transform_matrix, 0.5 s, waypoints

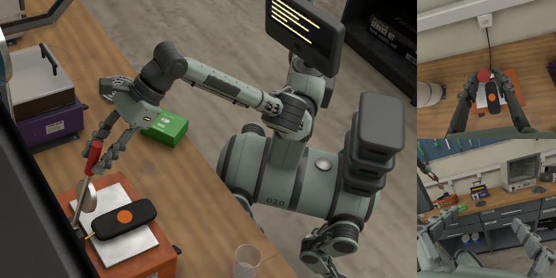R 262 -304 224, 72 68 -14, 58 -70 -42, 116. L 462 716 346, 44 45 -78, 71 -71 0, 36. Camera 160 1458 1237, 8 -69 -72, -97 -22 10
right matrix: 0.379 0.579 0.721 0.262 -0.223 -0.700 0.679 -0.304 0.898 -0.418 -0.136 0.224; gripper: 0.116
left matrix: 0.550 0.707 0.444 0.462 0.548 -0.707 0.448 0.716 0.630 -0.003 -0.776 0.346; gripper: 0.036

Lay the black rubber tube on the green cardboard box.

left matrix: 0.549 0.708 0.444 0.420 0.553 -0.706 0.442 0.675 0.627 0.003 -0.779 0.328; gripper: 0.075
